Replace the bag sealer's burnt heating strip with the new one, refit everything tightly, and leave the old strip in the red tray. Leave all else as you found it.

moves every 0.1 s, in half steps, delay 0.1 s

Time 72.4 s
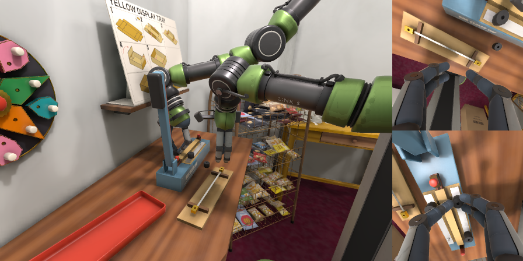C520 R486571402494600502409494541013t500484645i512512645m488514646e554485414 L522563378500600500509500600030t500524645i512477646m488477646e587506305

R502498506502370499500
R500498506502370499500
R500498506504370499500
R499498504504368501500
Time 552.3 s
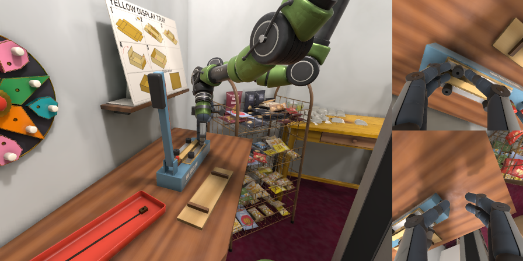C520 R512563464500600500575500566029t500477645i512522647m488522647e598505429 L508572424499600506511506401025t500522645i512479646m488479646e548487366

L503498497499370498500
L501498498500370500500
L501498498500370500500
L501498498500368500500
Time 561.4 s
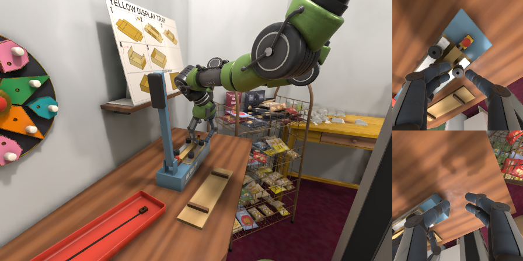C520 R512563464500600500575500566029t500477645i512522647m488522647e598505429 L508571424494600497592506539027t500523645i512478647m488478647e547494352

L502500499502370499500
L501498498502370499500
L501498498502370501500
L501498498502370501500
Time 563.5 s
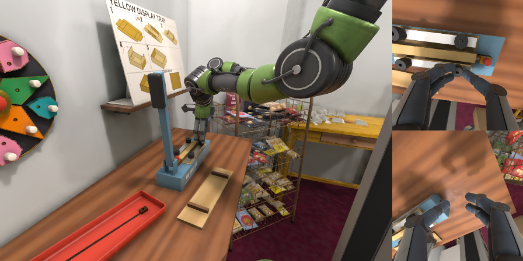C520 R512563464500600500575500566029t500477645i512522647m488522647e598505429 L509571424497600494543507590012t500516644i512488645m488487646e555500343

L501500496499638498500t500481492i500515494m500517493
L501502496499640498500t500483492m500517492
L501502496498640499500i500515493m500517492
L501504496498638499500t500482491i500516493m500518492
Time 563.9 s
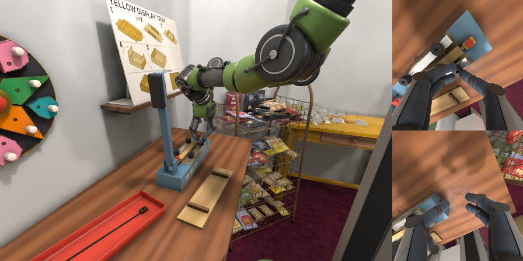C520 R512563464500600500575500566029t500477645i512522647m488522647e598505429 L509571424494600499595506531005t500511642i512489645m488489646e547494353

L501504496498638499500t500481490i500516492m500518491
L501504496498638501500
L501504496498638501500
L501504496498638501500t500482491i500515493m500517492
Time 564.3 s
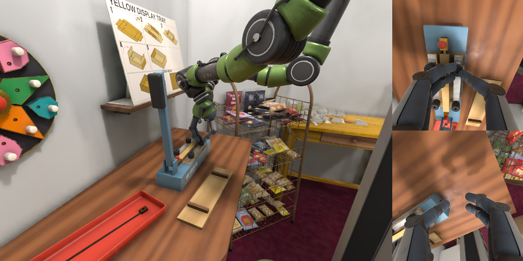C520 R512563464500600500575500566029t500477645i512522647m488522647e598505429 L509571424495600503587506452005t500511642i512490645m488489646e543486363

L499504496498640501500
L499504496498640501500
L499504496499640502500
L499504496501640502500
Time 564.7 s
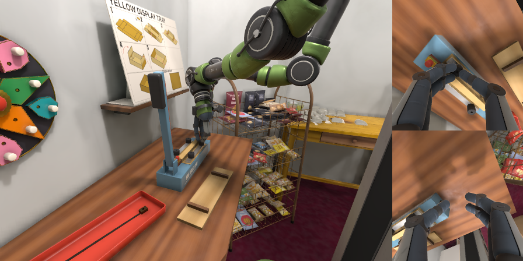C520 R512563464500600500575500566029t500477645i512522647m488522647e598505429 L509571424500600505525505403005t500511642i512490645m488489646e546485367

L499504498501640502500
L499504498501640502500
L499504498501640504500
L499504498501640504500
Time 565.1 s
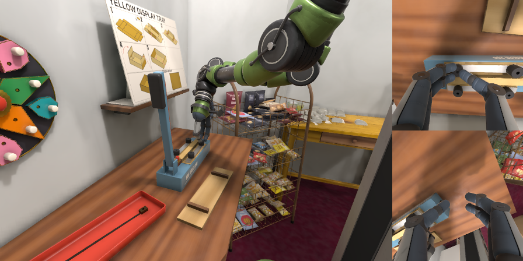C520 R512563464500600500575500566029t500477645i512522647m488522647e598505429 L508571424504600504447506416005t500511642i512490645m488489646e553491361

L500504500501638502500
L500504500501638502500
L500504500501640502500
L502504499502640501500
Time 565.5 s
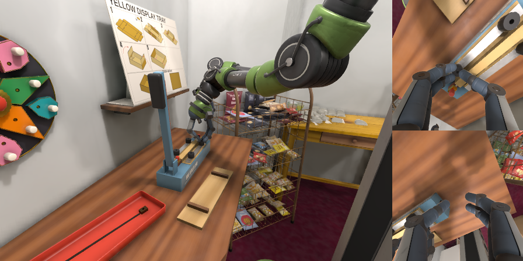C520 R512563464500600500575500566029t500477645i512522647m488522647e598505429 L508571424507600500402506481005t500511642i512489645m488489646e559498350

L502504499502636501500
L502504499502628501500
L502504499503594503500
hold
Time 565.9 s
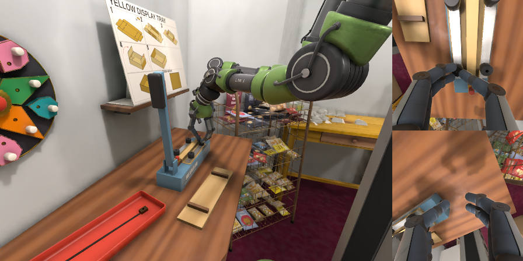C520 R512563464500600500575500566029t500477645i512522647m488522647e598505429 L508571424505600495418507557005t500511642i512489645m488489646e562502341

L500504500502520501500
Lt500483492i500514493m500516492
hold
hold
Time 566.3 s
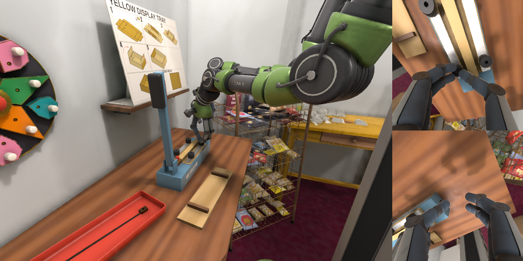C520 R512563464500600500575500566029t500477645i512522647m488522647e598505429 L508571424503600495433505574005t500511642i512489645m488489646e562503340

L501500498500500500500
hold
hold
hold
L501498498
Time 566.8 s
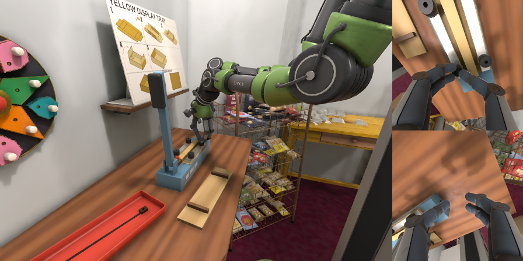C520 R512563464500600500575500566029t500477645i512522647m488522647e598505429 L508571424503600495434506575005t500511642i512489645m488488646e562503340

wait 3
L501500498502490499500
L501504498502478499500t500489495i500510496m500511495
L501504498500452500500t500501500i500499499m500500498
L501504498500424500500t500510503i500491501m500492501
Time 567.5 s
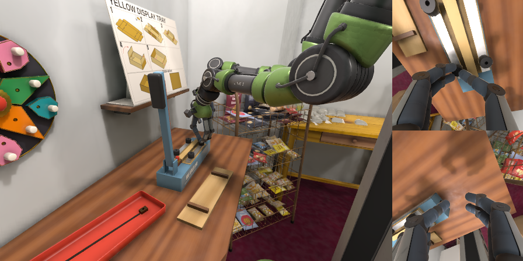C520 R512563464500600500575500566029t500477645i512522647m488522647e598505429 L508571424504600496430505571005t500511642i512489645m488488646e562503339

L501504496500398500500t500512503i500489501m500490501
L501504496500382500500t500514504i500489502m500490502
L499504496498374501500t500514504i500495501m500495501
L499504496498372501500t500512504
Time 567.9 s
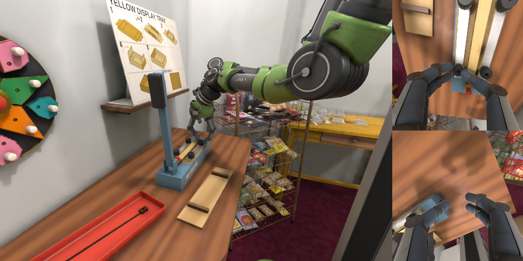C520 R512563464500600500575500566029t500477645i512522647m488522647e598505429 L509571424506600499404506527019t500517643i512480646m488480646e562501344

L498498499499372502500t500503501
L501498496499372502500
L503500495499372502500t500498500
L503498495498372501500
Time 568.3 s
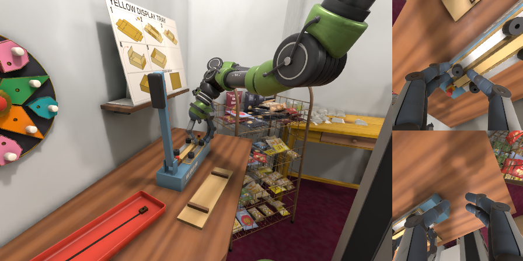C520 R512563464500600500575500566029t500477645i512522647m488522647e598505429 L508571424505600503412506454030t500526646i512478646m488479647e558497354

L501498496500372500500t500498499
L501496498500372500500t500498499
L501498496500372500500
L501496498498372501500t500499500
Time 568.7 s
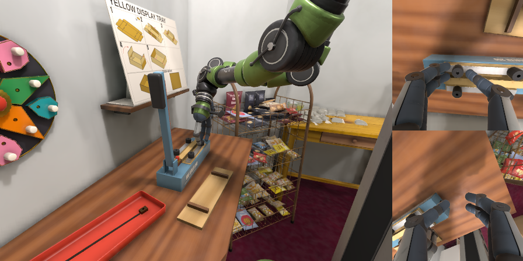C520 R512563464500600500575500566029t500477645i512522647m488522647e598505429 L509572424502600506468506406028t500523646i512478646m488479647e551490363

L501496496498372499500
L503496497499372498500
L503498497500372500500
L503498497500372500500
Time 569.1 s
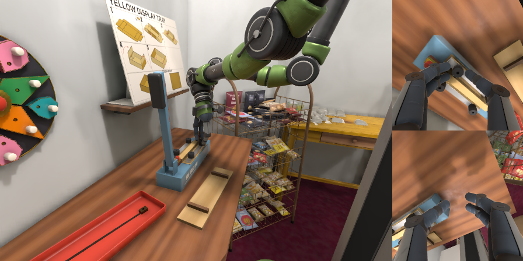C520 R512563464500600500575500566029t500477645i512522647m488522647e598505429 L509571424498600505542505409027t500523646i512478646m488479647e545484368

L501498498500372500500
L501498498502372499500
L501498498502372499500
L501498498501374498500
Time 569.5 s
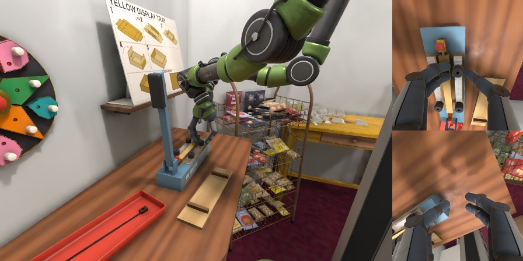C520 R512563464500600500575500566029t500477645i512522647m488522647e598505429 L509572424494600502593506462027t500523646i512478646m488479647e543487362

L501498498501374498500
L503498497501380498500
L503498497500414500500
L504498499500454500500
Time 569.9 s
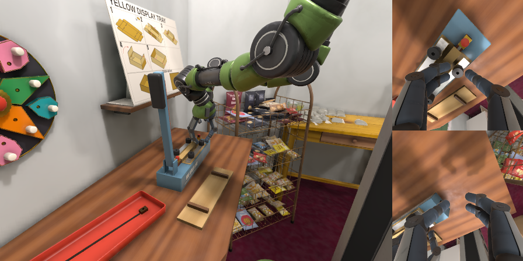C520 R512563464500600500575500566029t500477645i512522647m488522647e598505429 L508571424495600498594506535027t500523646i512478646m488479647e547494353

hold
hold
hold
hold
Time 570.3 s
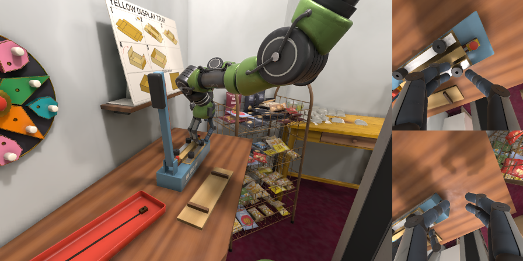C520 R512563464500600500575500566029t500477645i512522647m488522647e598505429 L509571424496600497585506553027t500523646i512478646m488479647e549496350

Lt500495500i500505500m500506500
hold
Lt500495500
L501496498t500495500i500505500m500505500
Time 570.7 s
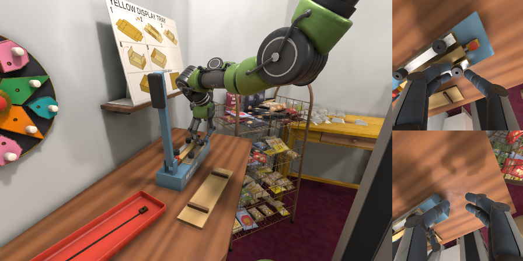C520 R512563464500600500575500566029t500477645i512522647m488522647e598505429 L509571424496600497585506553020t500519646i512481646m488482647e549496350

Lt500499500i500501500m500501500
L501498498t500490496i500507498m500509497
Lt500481490i500513494m500515493
Lt500478489i500515493m500518492
L501498498500512500500t500480490
L501498498500536500500t500482492i500513495
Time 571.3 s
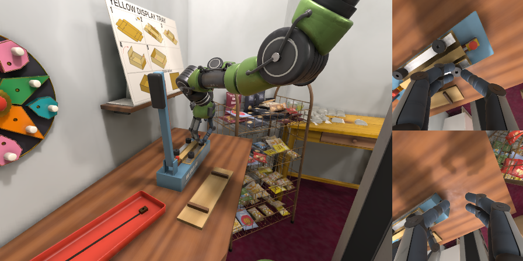C520 R512563464500600500575500566029t500477645i512522647m488522647e598505429 L509571424495600497585506553007t500511642i512488645m488487646e549496350

L501502496500568500500t500487495i500511496m500514495
L501502496500598500500t500487494m500514494
L501502496500618500500t500486493i500512495m500515494
L501504496500628500500t500485493i500512495
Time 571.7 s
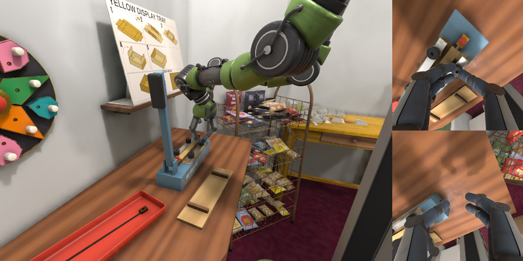C520 R512563464500600500575500566029t500477645i512522647m488522647e598505429 L509571424494600499599506514005t500510642i512488645m488488646e546493354

L501504496499632498500
L501504496499634498500t500483492i500513494m500516493
L499504496499636498500t500483491i500514493
L499504496500636500500i500514494
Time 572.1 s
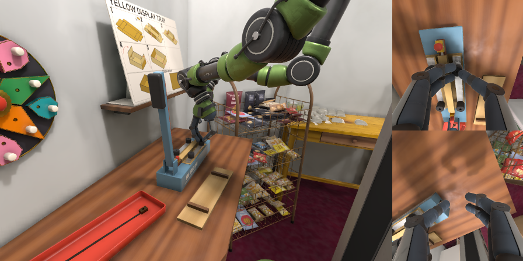C520 R512563464500600500575500566029t500477645i512522647m488522647e598505429 L509571424496600503581505442005t500510642i512489645m488488646e543486364

L499504496498620501500t500483492i500513494
L502500499500460500500
hold
hold
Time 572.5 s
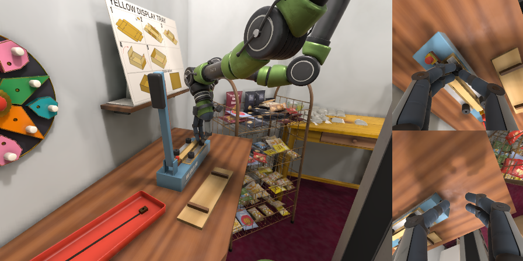C520 R512563464500600500575500566029t500477645i512522647m488522647e598505429 L509570424497600505553506416005t500510642i512489645m488488646e544484367

hold
hold
L499502496501514502500t500481490i500513493m500518491
L499502496501532502500m500519491
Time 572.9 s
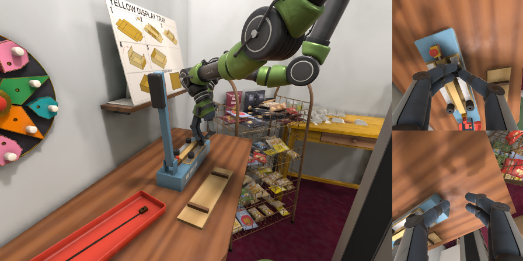C520 R512563464500600500575500566029t500477645i512522647m488522647e598505429 L509570424497600504573505431004t500511642i512490645m488487646e543485366

L499502496500546500500i500514493
L497502497500548500500t500480490
L499502496500536500500
hold
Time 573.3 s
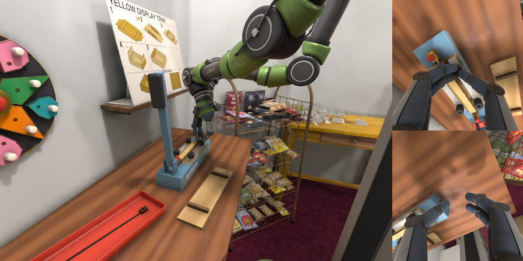C520 R512563464500600500575500566029t500477645i512522647m488522647e598505429 L509570424498600504554505416004t500511643i512491644m488487646e544484367

hold
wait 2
L501498498500500500500
hold
hold
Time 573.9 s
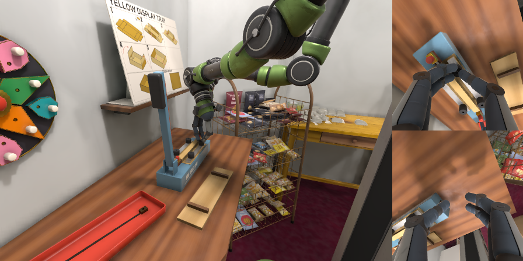C520 R512563464500600500575500566029t500477645i512522647m488522647e598505429 L509570424498600504551505414004t500510643i512491644m488487646e544484367

hold
L499500496502514501500t500482490i500512494m500518491
L499502496502526501500t500491496i500504498m500510496
L497502497501554502500t500504501i500494501m500499499
